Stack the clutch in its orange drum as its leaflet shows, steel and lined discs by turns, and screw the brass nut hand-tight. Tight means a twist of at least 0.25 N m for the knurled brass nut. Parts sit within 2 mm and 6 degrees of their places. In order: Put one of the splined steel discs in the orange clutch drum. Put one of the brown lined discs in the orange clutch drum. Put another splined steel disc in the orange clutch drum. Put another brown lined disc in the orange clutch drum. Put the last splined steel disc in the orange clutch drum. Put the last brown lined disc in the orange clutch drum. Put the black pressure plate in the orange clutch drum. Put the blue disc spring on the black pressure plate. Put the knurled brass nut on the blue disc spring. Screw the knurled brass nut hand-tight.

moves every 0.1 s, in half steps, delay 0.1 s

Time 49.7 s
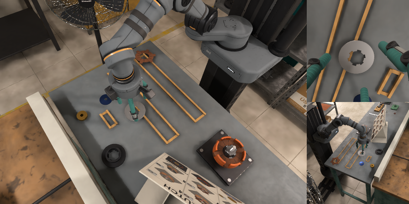C559 R485675348512599508519506402101e513584383

R498506502502500500500
hold
hold
R503526505502500502500
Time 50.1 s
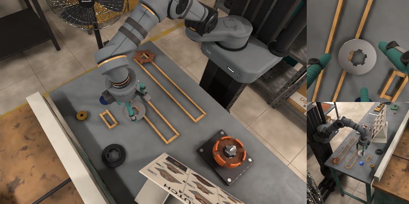C559 R484677349513599510518507402101e513585383

R505550507501500504500e498518500
R505546505502500502500
R503528505
R502514502
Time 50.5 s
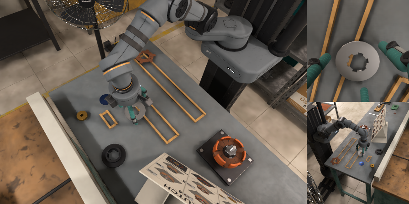C559 R485685350511599511518509402101e513588382

R500506500
hold
R500500500
R500500500500500500478
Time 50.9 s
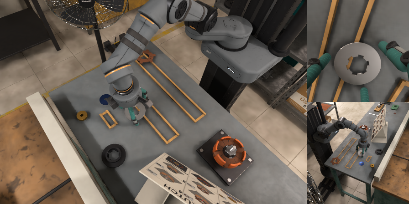C559 R485687350511599511518509402101e512588382

hold
hold
hold
hold
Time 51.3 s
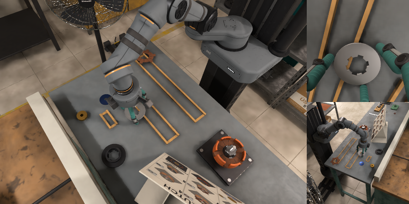C559 R485687350511599511518509402087e512588382

hold
R500500500
R500494500500500500490
R500486500
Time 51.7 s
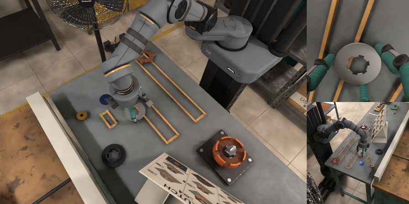C559 R485687350511599511518509402086e512588382

R498476500
R498470498
R500480498
hold
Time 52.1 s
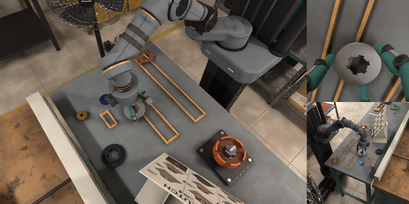C559 R485682350511599511518509402086e513586383

R500500500
hold
R500496500
R502476500
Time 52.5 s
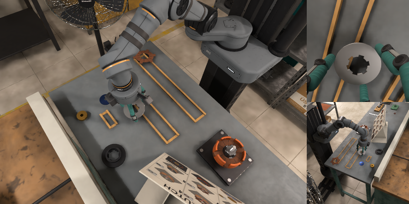C559 R485681350512599511518509402086e513586383

R504454499500500502500
R513430492493500507500
R522418487486500514500
R529426484481500520500
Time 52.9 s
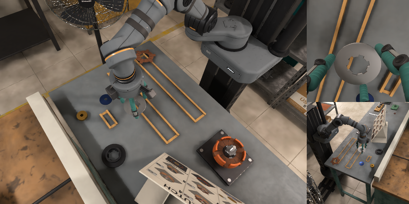C559 R487670348507600507518506402086e517581386

R533446480477500523500
R531462478475502523500
R534468476473502520500
R538472475471500520500
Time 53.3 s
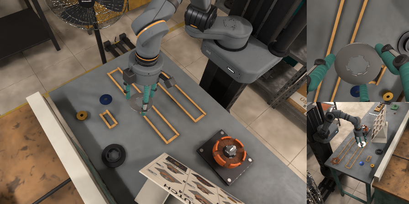C559 R494658344489599489517491402086e531569399

R544478472471500520500
R555482465469500516500
R566484459470498512500
R581488455475498503500
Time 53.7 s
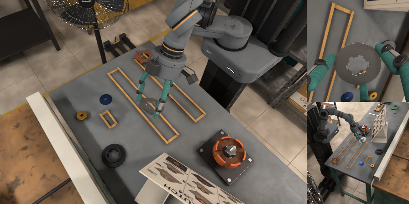C559 R505654337475591467520471406086e542563411

R590494450483498494500
R592500448490496488500
R594502449494496487500
R596502451494496487500
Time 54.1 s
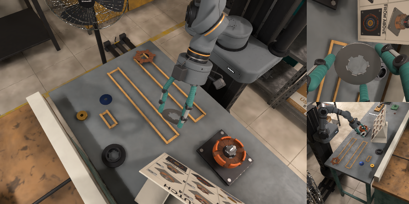C559 R524653326479587456521459411086e548562412

R596502451496498485500
R594504451500498484500
R592508452506496485500
R585508455516496484500
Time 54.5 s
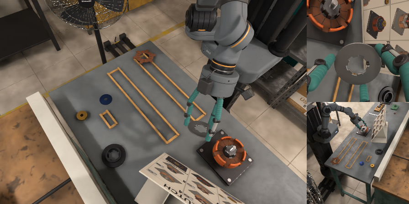C559 R545654315489589455517457411086e551562404

R578510462528498486500e516528415
R567512469534500489500
R556512476533500493500
R547512478533500495500
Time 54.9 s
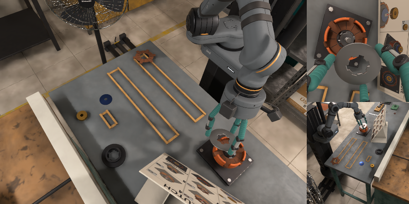C559 R561656308499597476515476404086e555568385

R543516482533500497500
R532518486526500500500
R521520491518500501500
R510512497508500501500
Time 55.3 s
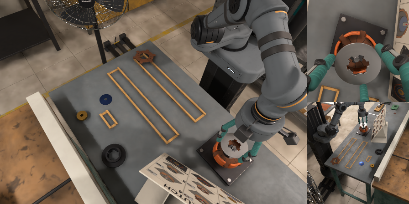C559 R570660304500600498515498401086e561574365

hold
hold
hold
R500524500500502500500
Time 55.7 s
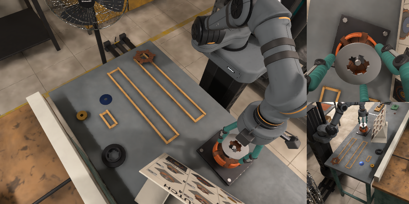C559 R570661304500600500514500401086e562576361

R500546500
R500540500
R500524500
R500512500
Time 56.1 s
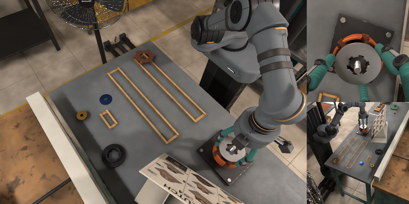C559 R570669304500600500514501401086e562578360

R500508500
hold
R500502500
hold
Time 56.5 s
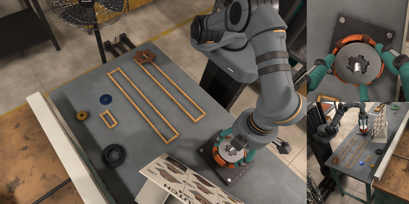C559 R570670304500600500514500401086e562578360

R500502500500500500514
R500500500500500500510
hold
hold
hold
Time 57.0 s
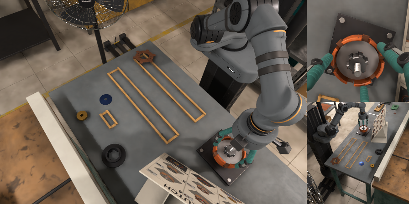C559 R571670304500600500514500401096e562578360

hold
R494486511498502502500
R484474524492502501500
R472474541480504501500
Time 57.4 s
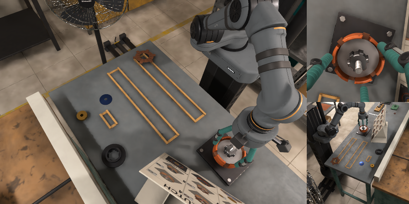C559 R570668305499600498513499401096e562578361

R462482555469506502500
R456486567465506503500
R453490572467508503528
R449492578471508506500
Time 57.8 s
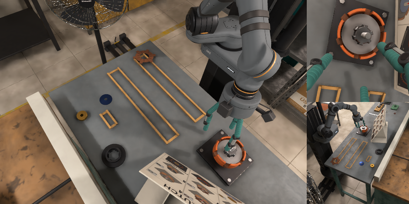C559 R561665318497597475509476403096e556568385

R446494583475508509500
R446496585482510510500
R445498587491512509500
R443502587497512510500
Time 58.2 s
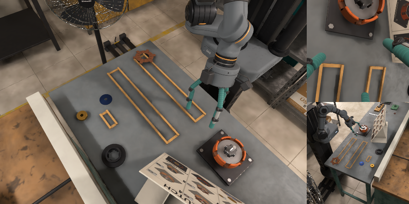C559 R549663336488590459505459409122e554562412

R443502589503512508500
R445502589507512509500
R445502589509512511500
R443504589510514512500
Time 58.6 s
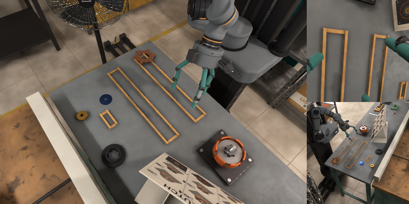C559 R537664356478589461500460408124e554560429

R443504589512514512500
R443504589512514512500
R443504589514514512500e517498537
R443504591515514510500e522500531
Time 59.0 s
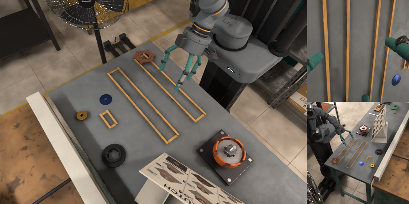C559 R524664376467590471493467406124e556559441

R445506591515512508500e517502525
R447508591518512503500e511502520
R447510589517514494500e502502512
R447512589514512488500e495502509
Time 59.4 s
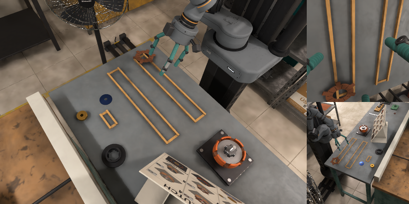C559 R512666396462591485486478403124e560559447

R449514590511510481500e481504505
R452516586506508473500
R452520580502506468500
R457526573496504469500
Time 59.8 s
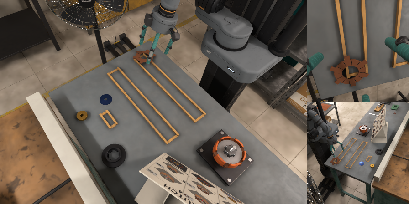C559 R501669415479597492475487404124e556560449

R465530562492504471500
R475532545491502479500
R484534526494500487500
R494522511
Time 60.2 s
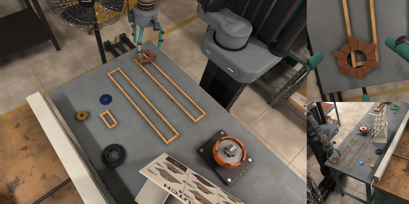C559 R494676427499599486470487405124e541564450

hold
hold
hold
R498524498
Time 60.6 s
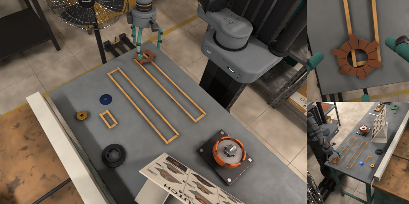C559 R494678428500599486470487405124e537566450

R501548494
R501544494500502498500
R501526496
R500514498
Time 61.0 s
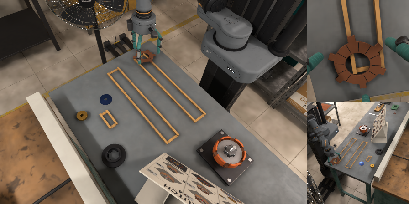C559 R494686427501599486469487406124e533569448

hold
R500502500
hold
hold
R500500500500500500479
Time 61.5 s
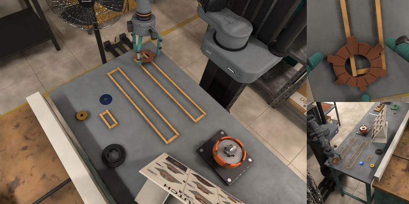C559 R494687427501599486469487406124e531569448

hold
hold
hold
hold
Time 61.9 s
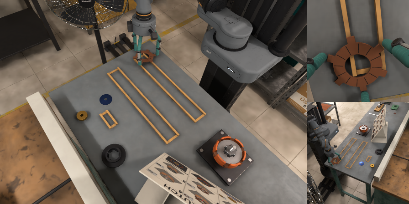C559 R494687427501599486469487406112e531569448

hold
R500500498
R500494500500500500490
R500486500
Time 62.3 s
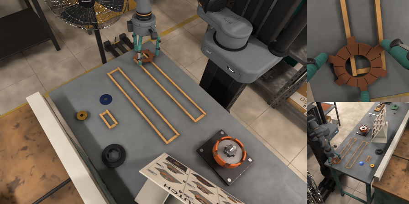C559 R494687427501599486469487406111e532569448

R500476502
R500470502
R502480502
hold
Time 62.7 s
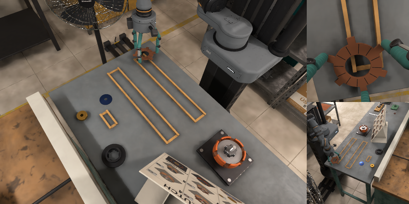C559 R494683427501599486469487406110e534567449

R500500500
hold
R500494500
R500476498
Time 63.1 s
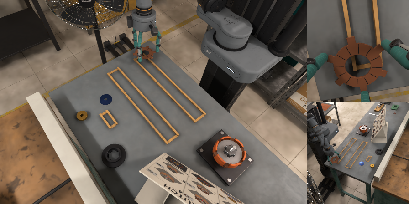C559 R494682427501599486469487406110e535567449

R503452492500500502500
R513428478501500508500
R524416461502500514500
R534422442501502522500
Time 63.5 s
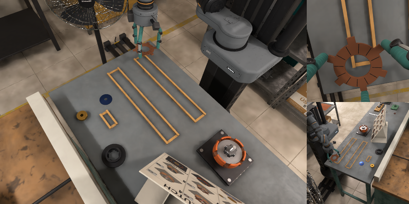C559 R495672425498599486470486406110e543563450

R541438425498504530500
R546454416492502529500
R551466410484502524500
R554478407481502518500e525498522
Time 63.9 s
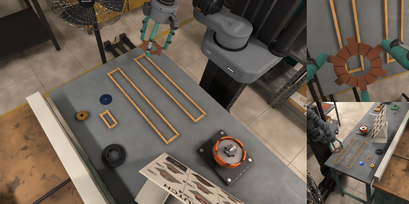C559 R504658410476596486471479407110e562559454

R556486405480500511500e510496503
R567492394477498503500e502500486
R565496396478496495500e491502481
R558500401482496487500e480500469
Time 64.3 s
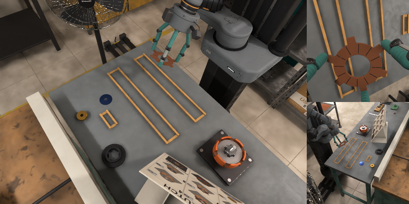C559 R516654390465590473474463411110e565559455

R558500403484498486500
R560500403486498486500
R562502404488498486500
R560502403490498486500e474504440
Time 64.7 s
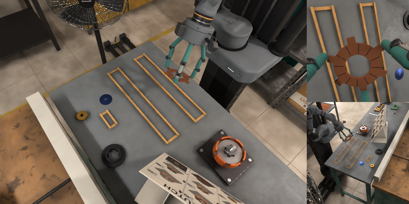C559 R529654368474589462472456415110e561559446

R558502405490498488500e475506436
R556504405491498489500e481506431
R558502405493498489500
R559502407498498488500
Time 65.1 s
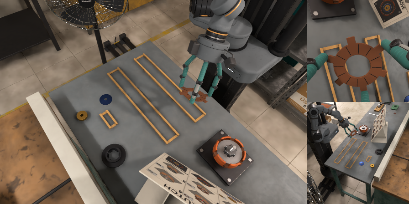C559 R542654347482588456468453418110e556561432

R558506407504498486500
R556508407512500486500
R557508409520500487500
R554510417528500490500
